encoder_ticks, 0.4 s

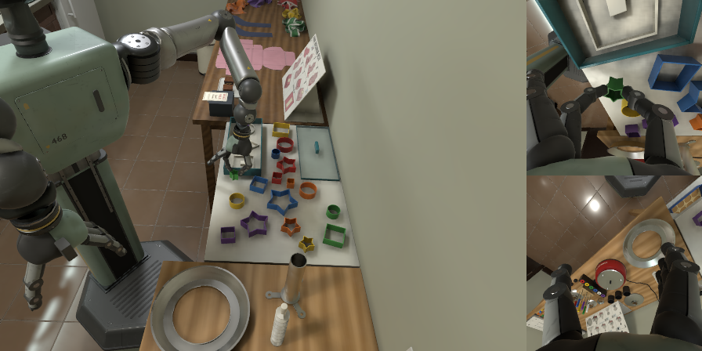R joints 146 38 -126 122 -70 36 76, 440 -204 355, 0 0 -100, 0 100 0, 126, tips 0 -75 145, 23 74 147, 0 74 147, -23 74 147. L joints 76 97 -102 129 -63 -3 -45, 280 398 66, -2 -21 -98, 95 29 -8, 18, tips 0 20 145, 23 -97 134, 0 -16 146, -23 -97 134. Torso joints 768. Base. Camera 860 -241 896, -41 58 -70, 79 61 5
3705,2482,610,3432,1252,2461,2914,126,0,-75,145,23,74,147,0,74,147,-23,74,147,2910,3156,886,3511,1330,2009,1533,18,0,20,145,23,-97,134,0,-16,146,-23,-97,134,768,0,0,2048

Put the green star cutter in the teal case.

3704,2482,609,3432,1253,2459,2914,126,0,-75,145,23,74,147,0,74,147,-23,74,147,2972,3253,900,3491,1231,2076,1334,3,0,18,144,23,-94,136,0,-13,146,-23,-94,136,769,0,0,2048
